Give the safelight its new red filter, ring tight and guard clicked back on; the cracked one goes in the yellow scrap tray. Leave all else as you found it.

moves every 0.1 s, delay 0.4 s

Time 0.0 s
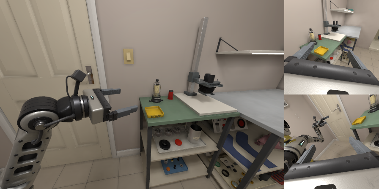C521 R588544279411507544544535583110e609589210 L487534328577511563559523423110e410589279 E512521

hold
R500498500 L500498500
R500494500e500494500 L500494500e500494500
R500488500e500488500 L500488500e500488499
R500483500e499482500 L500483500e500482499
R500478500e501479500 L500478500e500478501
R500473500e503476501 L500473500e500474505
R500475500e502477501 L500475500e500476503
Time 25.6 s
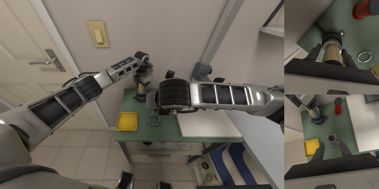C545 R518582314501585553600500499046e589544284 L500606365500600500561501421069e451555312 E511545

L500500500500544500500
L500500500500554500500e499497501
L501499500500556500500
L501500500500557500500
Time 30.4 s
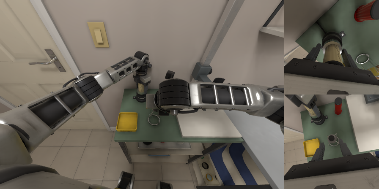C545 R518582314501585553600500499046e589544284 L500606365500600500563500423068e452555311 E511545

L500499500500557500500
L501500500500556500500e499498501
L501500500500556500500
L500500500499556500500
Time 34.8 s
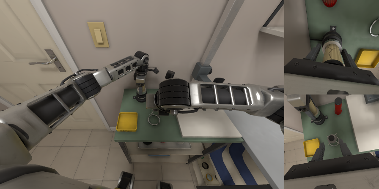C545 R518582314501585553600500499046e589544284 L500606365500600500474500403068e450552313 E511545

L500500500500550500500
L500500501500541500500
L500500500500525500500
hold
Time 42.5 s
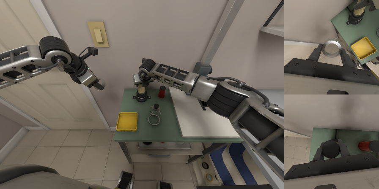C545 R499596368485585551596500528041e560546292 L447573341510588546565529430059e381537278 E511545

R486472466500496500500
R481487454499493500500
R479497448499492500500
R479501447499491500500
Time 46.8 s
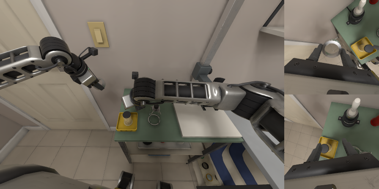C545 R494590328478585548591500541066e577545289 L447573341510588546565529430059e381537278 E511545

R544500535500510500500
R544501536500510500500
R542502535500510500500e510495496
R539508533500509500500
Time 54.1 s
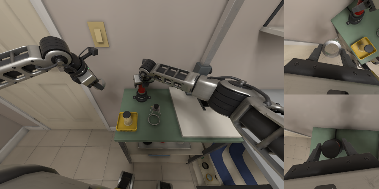C545 R499598368485585551596500528066e560546292 L447573341510588546565529430059e381537278 E511545

R508470476500501500480 L504500502499500500500
R511472466500503500500e528485497 L512500505497500500500
R515479458499506500500 L521501510495500501500
R518488452499509500500 L528501513493500502500
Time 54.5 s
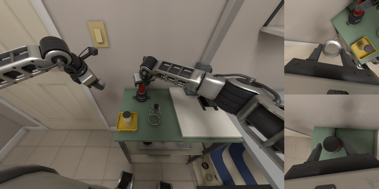C545 R500590363485585551596500528066e566542292 L447573341510588546565529430059e381537278 E511545

R519494449499511500500 L536502516491500502500
R519496448499511499500 L542502519489500502500
R519497450499511499500 L546502521488500503500
R518498453499510500500 L548502521488500503500
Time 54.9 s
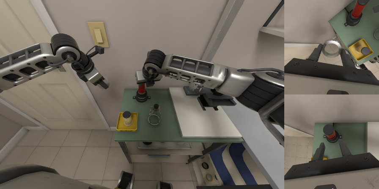C545 R505581349488585552598500522046e576538290 L453573344509591541565525428059e386539284 E511545

R515500459499508500500 L549502521488500503500
R512502467499506500500 L548501522488500503500
R509506476499504499500 L546502521489500502500e562484522
R506508486 L543503520490500502500e559483514
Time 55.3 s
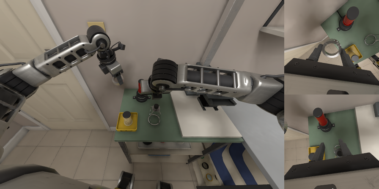C545 R513579328497585553600500507046e585538287 L471574352506597524564515425059e405543302 E511545

R502507493 L534508517493500501500e549490507
L522518511496500501500e533499502
L511525506498500500500
L504526503
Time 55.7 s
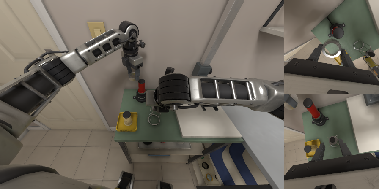C545 R518581315501585553600500499046e589540284 L493575362501600504564503423059e438537315 E511545

L500524501
L499523500
L499525500
L500528500
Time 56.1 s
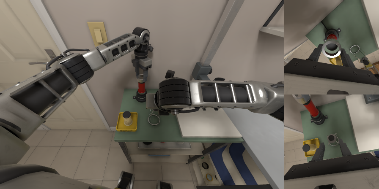C545 R518581314501585553600500499046e589541284 L500583365500600499563500423059e448538316 E511545

L500528500
L500523500
L500517500
L500513500
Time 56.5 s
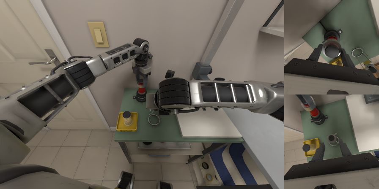C545 R518581314501585552600500499046e589541284 L500593365500600500563500423059e447543315 E511545

L500510500
L500509501
L500506500
L500503500
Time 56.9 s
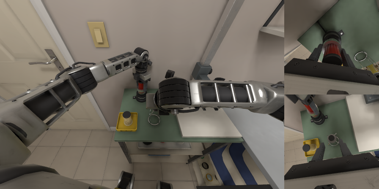C545 R518581314501585552600500499046e589541284 L500602365500600500563500423059e448547314 E511545

hold
hold
L499501501500523500500
L499501501500546500500
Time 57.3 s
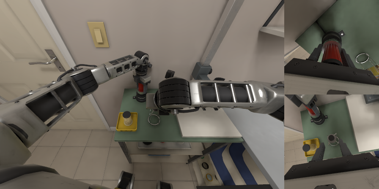C545 R518581314501585552600500499046e589541284 L500606365500600500563500423059e449549314 E511545

L499501501500556500500
L499501501501556500500
L499501501501556500500
L499500501501557500500
L499500500501557500500
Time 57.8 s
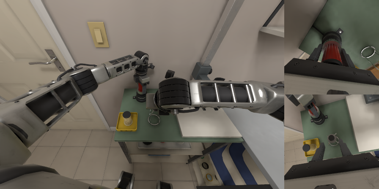C545 R518581314501585553600500499046e589541284 L500606365500600500526500403059e449547314 E511545

L499500500501556500500
L499500500501556500500
L499500500501557500500
L499499500500557500500
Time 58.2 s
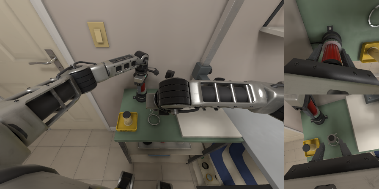C545 R518582314501585552600500499046e589541284 L500606365500600500446500416059e448546314 E511545

L499499500500555500500
L499499500500549500500
L498499500500541500510
L498499500500524500509
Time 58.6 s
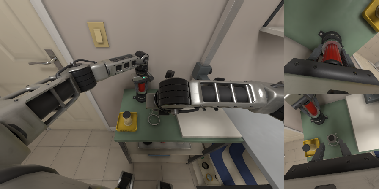C545 R518582314501585552600500499046e589541284 L500606365500600500404500473059e448545315 E511545

L498499500500509500500
hold
L501500500500496500500
L501500500500476500500
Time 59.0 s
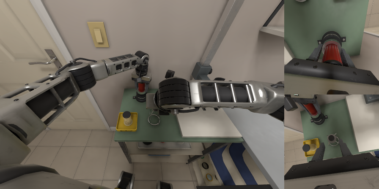C545 R518581314501585552600500499046e589541284 L500606365500600500410500543060e448544315 E511545

L501500499500456500500e500506498
L500500499500446500500
L500500500500444500500
L500500500500443500500
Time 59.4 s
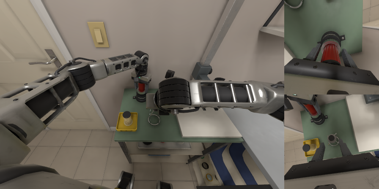C545 R518581314501585552600500499046e589541284 L500606365500600500412500548068e448543315 E511545

L500500500500443499500
L500500500500444499500
L500500500500444500500
L500500500500443500500
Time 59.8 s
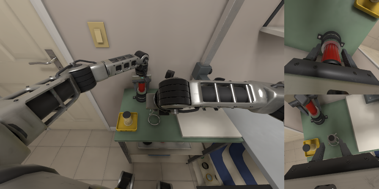C545 R518582314501585552600500499046e589541284 L500606365500600500402500479068e448545314 E511545

L500500500500443500500
L499500500500444500500
L500500500500445500500
L500500500500452500500
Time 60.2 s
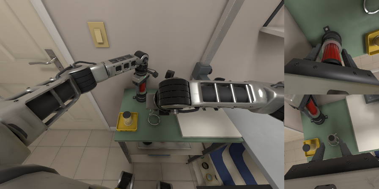C545 R518582314501585552600500499046e589541284 L500606365500600500450500413068e448546314 E511545

L500500500500463500500
L501500500500479500500
L501500500
hold
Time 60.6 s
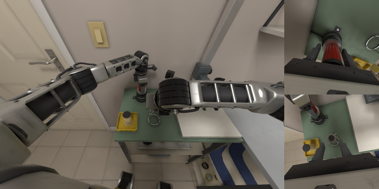C545 R518582314501585552600500499046e589541284 L500606365500600500530500404068e448547314 E511545

L500500500500500500476
hold
hold
hold
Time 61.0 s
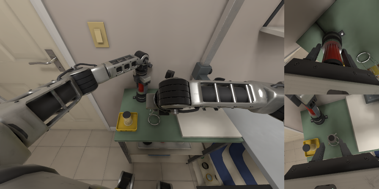C545 R518582314501585552600500499046e589541284 L500606365500600500561500421068e449548314 E511545

L499500501500504500500
L499500501500523500500
L499500501500544500500
L499500501500555500500
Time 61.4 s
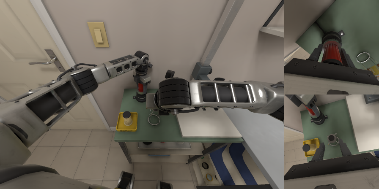C545 R518582314501585552600500499046e589541284 L500606365500600500561500421058e449548314 E511545

L499500501500557500500
L499500501500557500500
L499500501500557500500e498499499
L499500500500556500500
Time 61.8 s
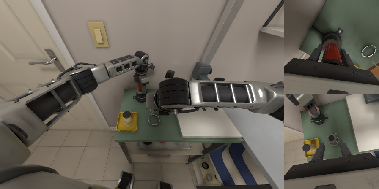C545 R518582314501585552600500499046e589541284 L500606365500600500533500405058e449547314 E511545

L499500500500556500500
L499500500500556500500
L499500500500557500500
L499500500500557500500
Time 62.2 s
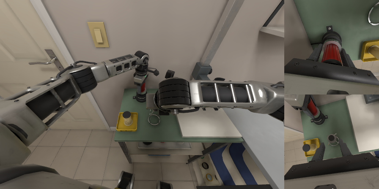C545 R518582314501585552600500499046e589541284 L500606365500600500452500412058e448546314 E511545

L499500500500555500500
L499500500500547500500
L498500500500537500510
L498500500500521500500
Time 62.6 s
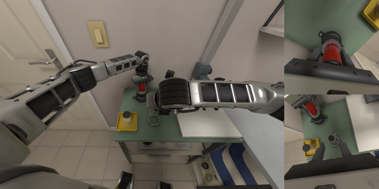C545 R518582314501585552600500499046e589541284 L500606365500600500401500487058e448545315 E511545

L500500500500508499500
hold
L500500500500496500500
L500500500500476500500
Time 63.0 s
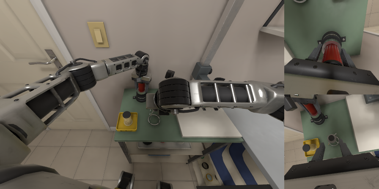C545 R518582314501585552600500499046e589541284 L500606365500600500412500547068e448544315 E511545

L500500500500456500500
L500500499500446500500
L500500499500444500500
L500500500500443500500e501506499
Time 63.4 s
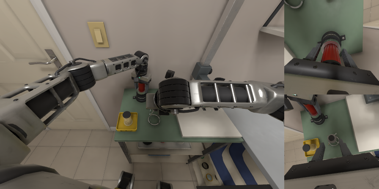C545 R518582314501585552600500499046e589541284 L500606365500600500411500545068e448544315 E511545

L500500500500443500500
R500500500 L500500500499444500500
L500500500500444500500
L501500500500443500500
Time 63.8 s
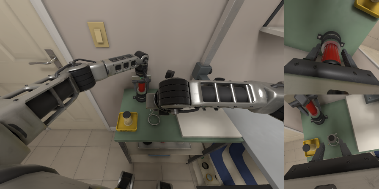C545 R518582314501585552600500499046e589541284 L500606365500600500402500479068e448545315 E511545

L500500500500443500500
L500500500500444500500
L500500500500445500500
L500500500500452500500
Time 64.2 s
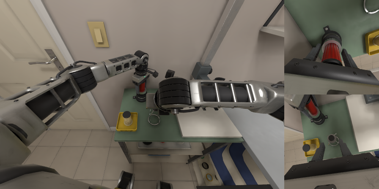C545 R518581314501585552600500499046e589541284 L500606365500600500450500414068e448546314 E511545

L500500500500463500500
L500500500500479500500
hold
hold
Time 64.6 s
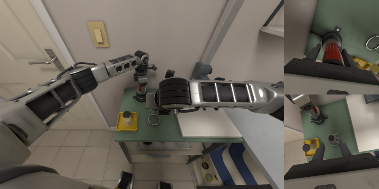C545 R518581314501585552600500499046e589541284 L500605365500600500538500408068e449547314 E511545

L500500500500500500476
hold
hold
L499500501501500500500
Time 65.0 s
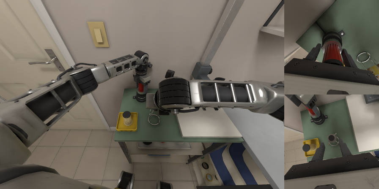C545 R518581314501585552600500499046e589541284 L500605365500600500561500421068e449548314 E511545

hold
hold
L499500501501523500500
L499500501501546500500
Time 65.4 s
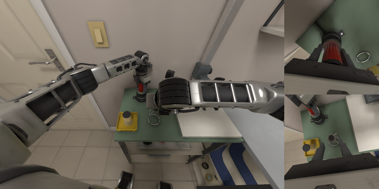C545 R518581314501585552600500499046e589541284 L500606365500600499561499421058e449548314 E511545

L499500501501556500500
L499500501501556501500
L499500501501557501500
L499500501501557500500
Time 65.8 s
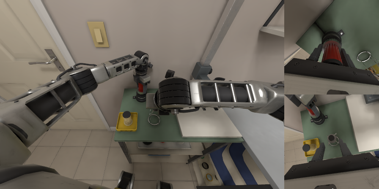C545 R518581314501585552600500499046e589541284 L500606365501600500551499414058e448548314 E511545

L499500500501556500500
L499500500501556500500e499501500
L499500500501557500500
L499500500501557500500
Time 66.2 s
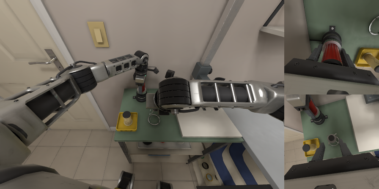C545 R518581314501585552600500499046e589541284 L500606365500600499471500404058e448546314 E511545

L499500500500556499500
L499500500500555499500
L499500500500548500500
L498500500500537500510
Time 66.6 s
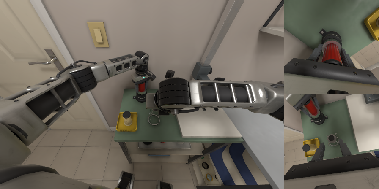C545 R518582314501585552600500499046e589541284 L500606365500600500410500457058e449546314 E511545

L498500500500521500509
hold
hold
L501500499500496500500
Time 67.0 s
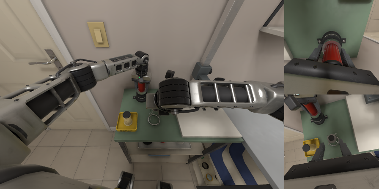C545 R518582314501585552600500499046e589541284 L500606365500600500408500539058e448544315 E511545

L501500499500477500500
L500500500500456500500
L500500500500446499500
L500500500500444499500
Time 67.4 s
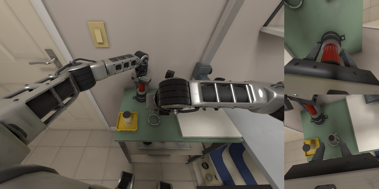C545 R518582314501585552600500499046e589541284 L500606365500600500413500550067e448544315 E511545

L500500500500443500500
L500500500499443500500
L500501500500444500500
L500501500500444500500
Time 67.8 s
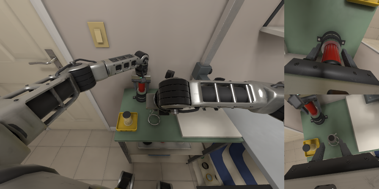C545 R518582314501585552600500499046e589541284 L500606365500600500400500499067e448545315 E511545

L500500500500443500500e501506498
L500499500500443500500
L500500500500444500500
L500500500500445500500
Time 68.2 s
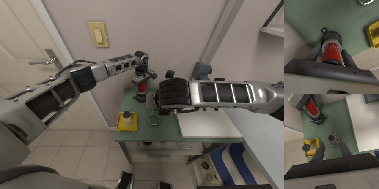C545 R518582314501585552600500499046e589541284 L500606365500600500433500426067e448545314 E511545

L500500500500452500500
L500500500500463500500
L500500500500479500500
hold
